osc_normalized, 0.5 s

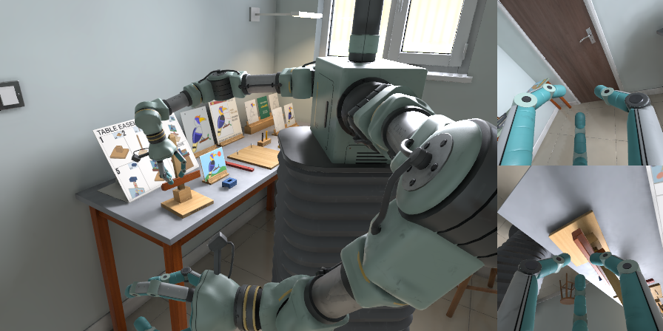R 549 -263 912, -24 -13 -96, -17 -97 18, 35, tips 0 -25 147, 22 13 147, -23 13 147. L 449 418 1019, 97 -22 -13, -22 -97 0, 51, tips 0 34 147, 29 -16 146, -29 -17 147. Base. Camera 301 804 1405, -2 -92 -39, -100 1 1

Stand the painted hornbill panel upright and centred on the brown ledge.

[-0.280, 0.048, 0.347, -0.118, -0.093, -0.524, 0.74, 0.000, 0.032, -0.010, -0.031, -0.019, -0.013, 0.032, -0.023, -0.012, 0.000, 0.000, 0.000, 0.000, 0.000, 0.000, 0.28, 0.000, 0.000, 0.000, 0.000, 0.000, 0.000, 0.000, 0.000, 0.000, 0.000, 0.000, 0.000]
